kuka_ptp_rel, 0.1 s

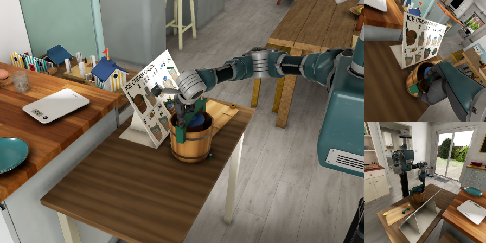R joints 70 31 -78 102 40 -115 117, 553 -114 205, 0 0 -100, 53 -85 0, 24, tips 15 20 124, 15 74 125, 7 43 74, -10 41 66, -21 39 59. Torso joints 760. Base. Camera 137 805 890, 34 -75 -56, -91 -42 2

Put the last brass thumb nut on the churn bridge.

PTP_REL {A1 3.18, A2 0.48, A3 -1.74, A4 0.66, A5 3.14, A6 0.01, A7 1.07}
GRIP(24.8)
SET_thumb({thumb_x 0.3, thumb_y -1.0, thumb_z 0.0})
SET_index({index_x 0.1, index_y 1.2, index_z 0.0})
